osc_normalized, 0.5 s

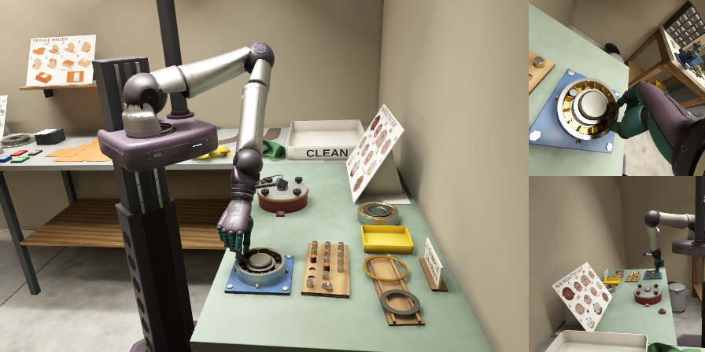R 380 64 908, 0 0 -100, 53 -85 0, 11, tips 16 28 124, 15 65 126, 7 43 66, -10 41 59, -21 40 53. Base. Camera 1113 -409 1461, -74 56 -37, 62 78 -6

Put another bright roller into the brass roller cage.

[0.232, 0.100, 0.172, -0.002, 0.002, 0.272, 0.74, 0.000, 0.000, 0.000, 0.000, 0.000, 0.000, -0.006, 0.009, 0.030, 0.001, 0.001, 0.027, -0.006, 0.002, 0.021, 0.000, 0.000, 0.000]
